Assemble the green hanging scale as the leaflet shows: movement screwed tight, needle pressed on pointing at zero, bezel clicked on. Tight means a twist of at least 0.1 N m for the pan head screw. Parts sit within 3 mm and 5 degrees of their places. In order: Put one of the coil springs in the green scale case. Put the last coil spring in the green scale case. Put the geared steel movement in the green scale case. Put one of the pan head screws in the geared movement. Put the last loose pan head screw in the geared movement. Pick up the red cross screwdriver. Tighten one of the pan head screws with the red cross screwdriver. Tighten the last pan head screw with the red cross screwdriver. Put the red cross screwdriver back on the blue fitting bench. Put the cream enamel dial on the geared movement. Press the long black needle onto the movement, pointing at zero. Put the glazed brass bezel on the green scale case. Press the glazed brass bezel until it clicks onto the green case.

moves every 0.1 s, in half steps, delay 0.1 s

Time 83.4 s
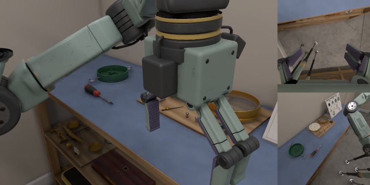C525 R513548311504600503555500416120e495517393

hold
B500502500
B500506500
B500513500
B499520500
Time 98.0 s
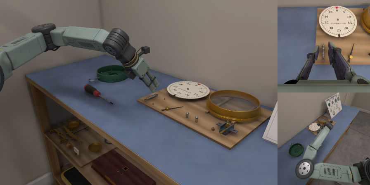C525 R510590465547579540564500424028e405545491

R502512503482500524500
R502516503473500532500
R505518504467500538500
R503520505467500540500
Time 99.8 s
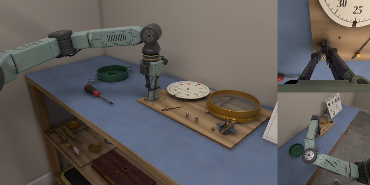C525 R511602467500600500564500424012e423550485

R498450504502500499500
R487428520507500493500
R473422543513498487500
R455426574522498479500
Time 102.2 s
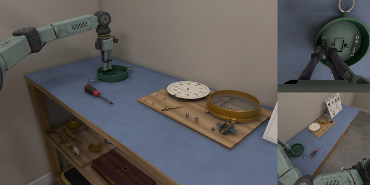C525 R455598549500600500568500426012e384549494

hold
hold
hold
R502508499
R502516499500498500500
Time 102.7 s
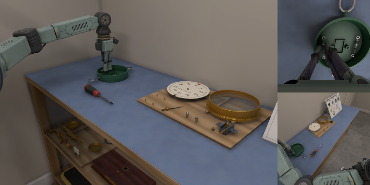C525 R455599549500600500568500426012e384549494

R501520497
R499516498
R500510500
hold
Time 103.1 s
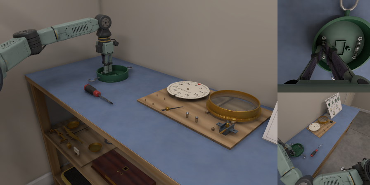C525 R455602548500600500568500427012e384551494

hold
hold
R500500500500500500515
R500500500500500500504
R500486500
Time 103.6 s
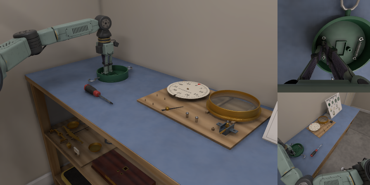C525 R455602548500600500568500427013e384551494

R500464500
R506442491502500496522
R519432474508500490500
R539442449516500485500
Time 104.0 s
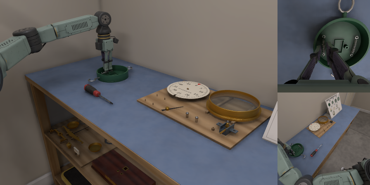C525 R455596548501600500568500427017e384548494

R559470422525502477500
R575492402530502469500e441524497
R580500394531502466500e451532498
R581498396529500467500
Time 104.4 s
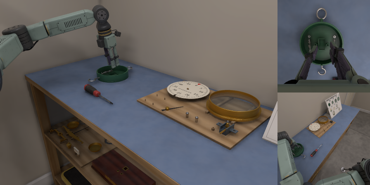C525 R466588534516597517568502426038e373547493

R581498396527500471500
R578500395523502473500
R579500393519502478500
R578498395514502481500
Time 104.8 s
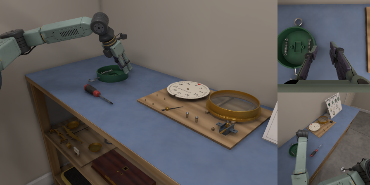C525 R483588512535586535568502427038e372551493

R580498394512502485500
R579500393508502490500
R575500395504502495500
R575500395
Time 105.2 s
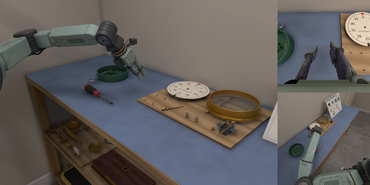C525 R499588490545579543567502426038e387550494

R576498397500502500500
R575498395
R577500391497502499500
R577500391
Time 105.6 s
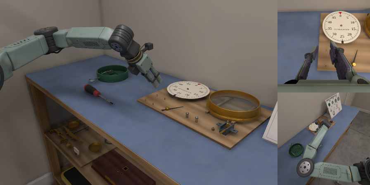C525 R514587469545578543567502425038e410548490

R577500394500502500500
R575498395500504500500
R577498391
R577498394
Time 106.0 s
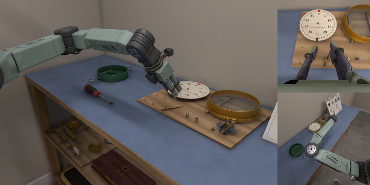C525 R530587446546579541566501425038e433546479

R577498391499502498500
R575498395
R575498395499502498500
R576500397
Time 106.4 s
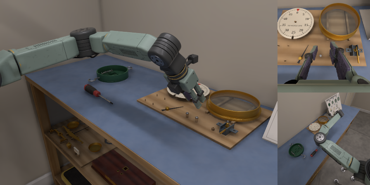C525 R546587424546579540565501424038e452545462

R571500403499504498500
R556498421
R539498446
R522500472
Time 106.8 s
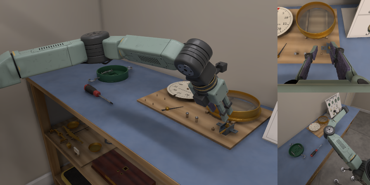C525 R560587404546579539564501423038e465545441

hold
hold
hold
hold
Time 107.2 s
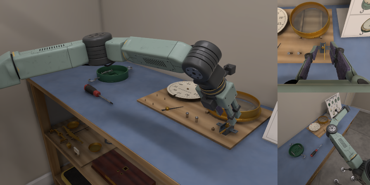C525 R563587401547579539564500423038e467545437

hold
hold
R501500502
hold
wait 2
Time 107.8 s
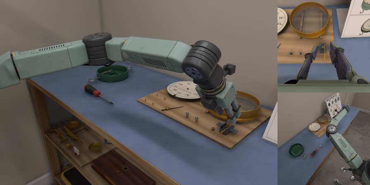C525 R563587401547579539564500423038e467545437

R506518510498500504500
R512536519494500506500
R511546517494500506500
R504538507
R501528502
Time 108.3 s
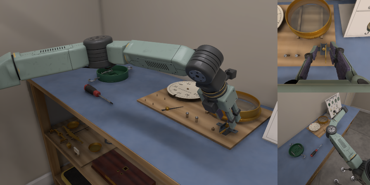C525 R565593404545582537564500423038e467548438

R500518500
R500508500
hold
hold
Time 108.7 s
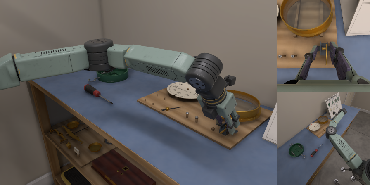C525 R565597404545582537564500423038e467550438

R500500500500500500474
hold
hold
hold
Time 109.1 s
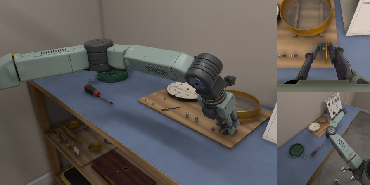C525 R565597404545582537564500423033e467550438

hold
hold
hold
hold
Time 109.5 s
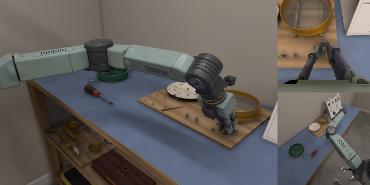C525 R565597404545582537564500423024e467550438

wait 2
R500476500
R498452504
R485436521
R467440545
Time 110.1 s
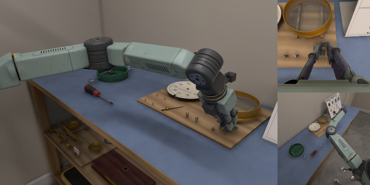C525 R565593404545582537564500423023e467548438

R443462574
R429486593499498503500e440502600
R420500606
R420500606
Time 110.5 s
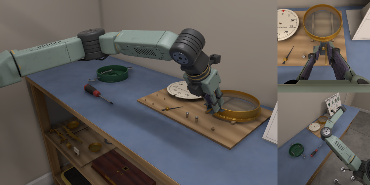C525 R555584417545582537564500423023e459545453

R419500607500498500500
R418500605
R418502605499496503500
R417500608
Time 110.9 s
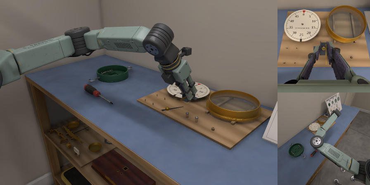C525 R538584438545581537564499423023e441546473

R419500607
R419500607
R419500604500498500500
R421500603
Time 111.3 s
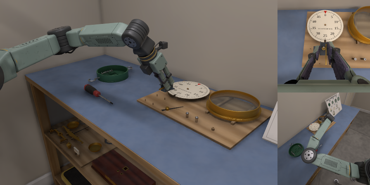C525 R521584460544582537565500424023e420547486

R420500606
R419500604
R421500603501498502500
R418500605
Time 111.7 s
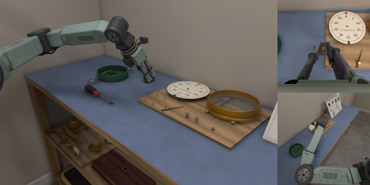C525 R505584481544582537566500424023e396550493

R419500604500498500500
R419500607500496500500e402522496
R419498607e414524491
R420498606e418520486
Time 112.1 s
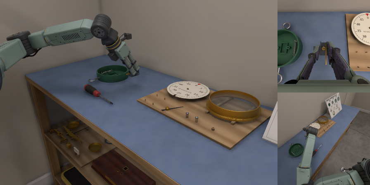C525 R489584503543582538567500426023e375553494

R421498603
R419502604500498500500
R426504595
R435510584
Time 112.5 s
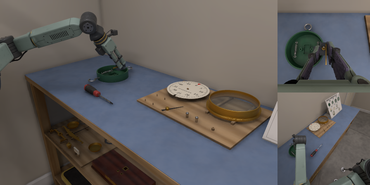C525 R472584524542582538567500426023e359557491

R456524557
R476538532
R491544513
R498538504
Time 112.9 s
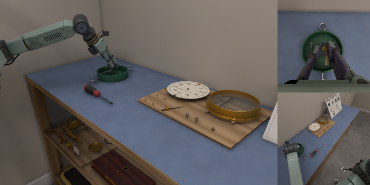C525 R462589537542582538568500426023e352561488

R499524498
R499508498
hold
hold
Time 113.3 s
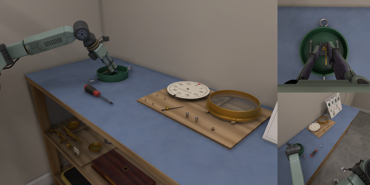C525 R462594537542582539568500426023e352564488

hold
R500508500
R499516498502500499500
R499520498
R502514499
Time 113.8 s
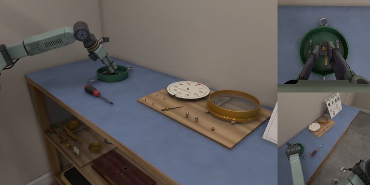C525 R462596537542582539568500426023e351565487

R501508502
hold
hold
hold
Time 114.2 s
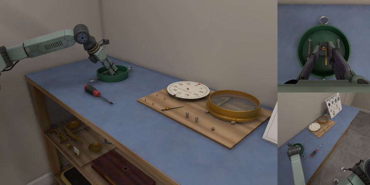C525 R462598537543582539568500426023e351566487

R500500500500500500515
R500500500500500500509
hold
hold
hold
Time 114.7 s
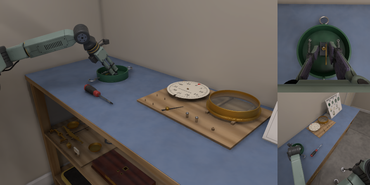C525 R462597537543582539568500426032e351566487

hold
R500488500
R500464500
R508442490501502502500
R519432474503506501500
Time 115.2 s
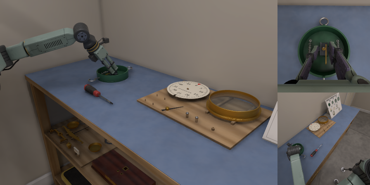C525 R462595537543582539568500426033e351564487

R539444446504514502500
R561474421507522503500
R575498402509526506500
R578506395509528506500
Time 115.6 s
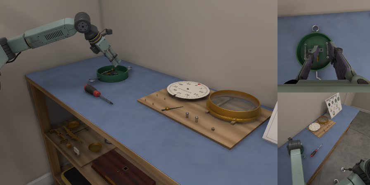C525 R469584527545581538561503421033e356558489

R578504395509528506488
R578502395509528503500
R580502394509528503500
R580504394509530503500
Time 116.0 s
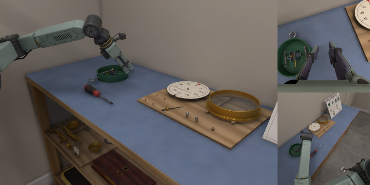C525 R486585506548580534544512411029e368555493

R580504394509530503500
R580504394510528505500
R580504394510528508500
R578504395508528512500
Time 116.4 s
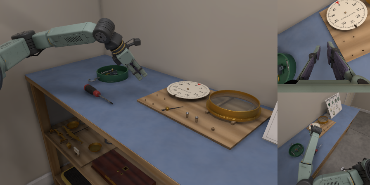C525 R502586484552580530525519405021e385551494

R573504399506526517500
R571504400503524524500
R571504403501524531500
R570504405496522538500
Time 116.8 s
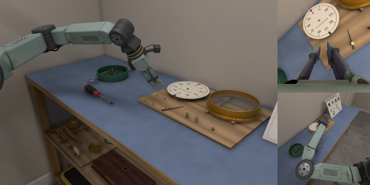C525 R517587463547585524504526403021e408545490

R567504407492522543500e641484427
R562504411490520547500
R562504411489520550500
R558502416488520548500
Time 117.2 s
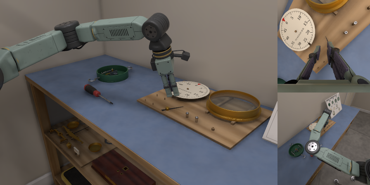C525 R531588444522596514482518403021e437541476

R551500424486518542500
R538502445489512531500
R523502466493506519500
R509502487498502508500
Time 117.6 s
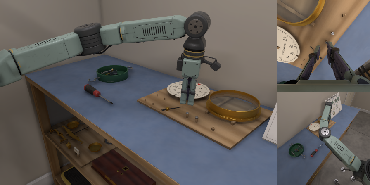C525 R541588429494600504467502406021e459540452

hold
R501498502
hold
hold
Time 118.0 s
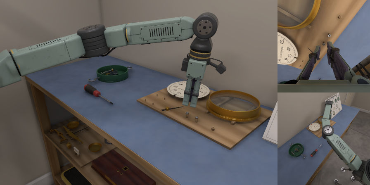C525 R542588427490599504466500406021e462541447

hold
R500522500
R500542500
R500552500500502500500
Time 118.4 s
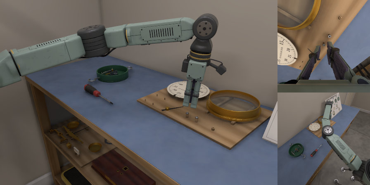C525 R542591427490599504466500406021e462541447

R503544501
R500528500
R500512500
hold
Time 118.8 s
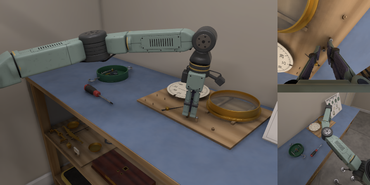C525 R542598427490599504465500406021e462545449

hold
R500500500500500500486
hold
hold
hold
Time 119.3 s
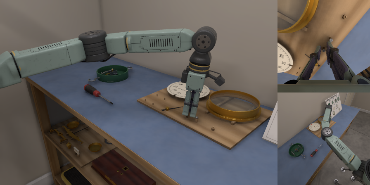C525 R542598427490599504465500406013e461546449

hold
hold
hold
R500500500500500500504
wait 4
R500476500
R498452504501500497500
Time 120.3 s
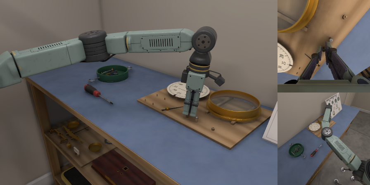C525 R542598427490599504465500406010e461546449

R487438520503500491500
R471442547508500483500
R451462579514502474500
R438486599517504468500e388494622
